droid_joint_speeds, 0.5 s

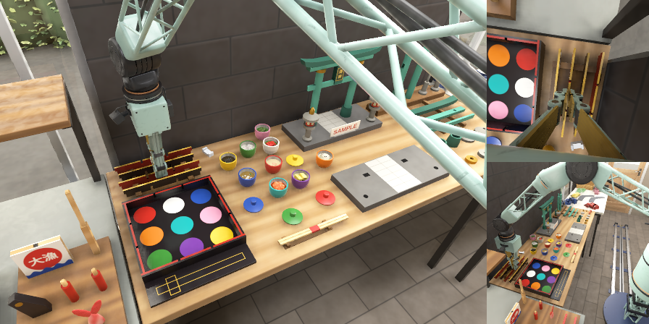R joints 76 63 70 0 47 -76, 261 -947 840, 0 0 -100, 0 -100 0, 4. Torso joints 188. Base. Camera 349 -229 1468, -33 -68 -66, -90 43 1

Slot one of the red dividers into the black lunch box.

[-0.02, -0.18, 0.24, 0.00, -0.06, 0.02, 1.00, 0.000, 0.000, 0.000, 0.000]
